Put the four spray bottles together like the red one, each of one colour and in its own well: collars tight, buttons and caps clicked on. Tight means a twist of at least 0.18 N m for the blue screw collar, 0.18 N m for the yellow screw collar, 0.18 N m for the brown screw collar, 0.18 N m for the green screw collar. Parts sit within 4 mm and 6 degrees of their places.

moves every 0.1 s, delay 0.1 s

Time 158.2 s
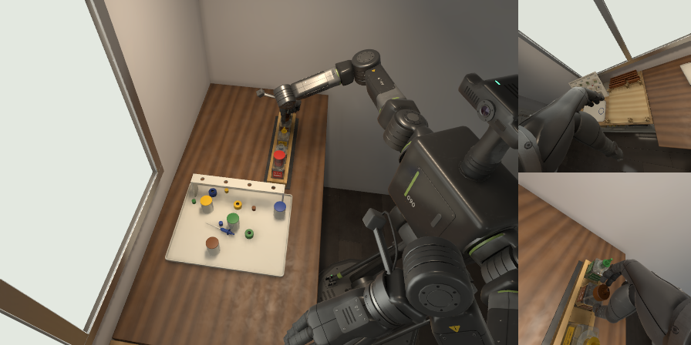C553 R521758526500600500513500599044t515517624i523576625m506577625r490540564l478539557e595684509 L520650285501600500596500529096t515512623i521394624m504394625r487393622l472396602e586657256

R501498500500442500500t500501500i500499500m500499500l501500503
R501499500500444501500t500505500i500495500m500495500
R501499500500447501500
R501499500500458501500t500504500i500495500m500495500e520487497
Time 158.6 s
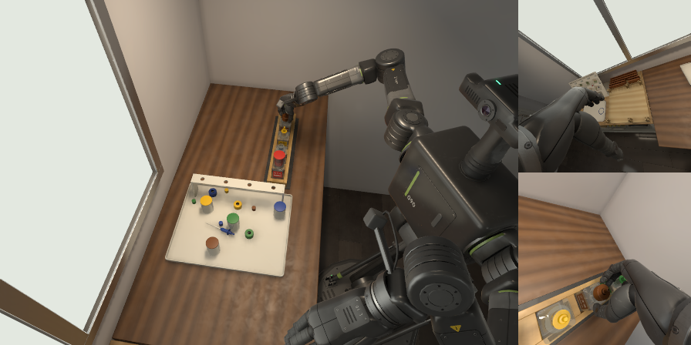C553 R521758525501600500437500577038t515520624i523573625m506574625r490540566l479539560e612681509 L521650285500600500596500529096t515512623i521394624m504394625r487393622l472396602e586657256

R500498501500477501500t500504500i500495500m500495500
R499498501500492501500i500495500m500495500
R499499500t500504500i500495500m500495500
Rt500504500i500495500m500495500
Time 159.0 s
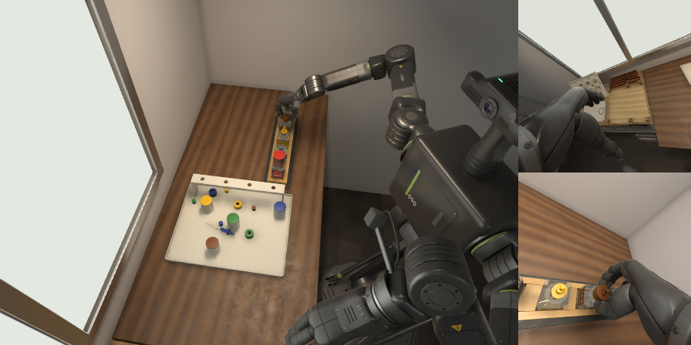C553 R521758526500600501416500555028t515524624i523567625m506568625r490540566l479539560e615679508 L521650285500600500596500529096t515512623i521394624m504394625r487393622l472396602e587656256

Rt499500500i500499500m500499500
Rt500506499i500498499m500497499r500500499l500500499
Rt501513497i499495498m500495497r500500497l500500497
Rt501517496i499493498m500493497
